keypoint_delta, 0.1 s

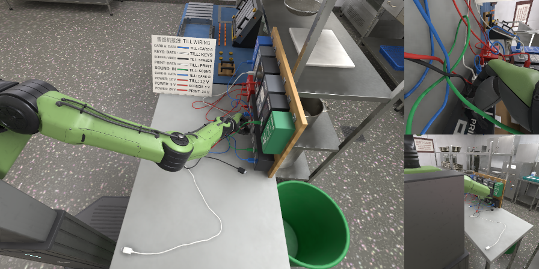R 228 752 607, 78 62 -2, 2 1 100, 7, tips 20 32 124, 15 62 125, 7 45 62, -10 43 55. Base. Camera 1628, 2 79 61, 100 -2 0

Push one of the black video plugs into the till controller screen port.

R502501499501500507501500493t499520493i503481493m500500501r500500500 B500500500
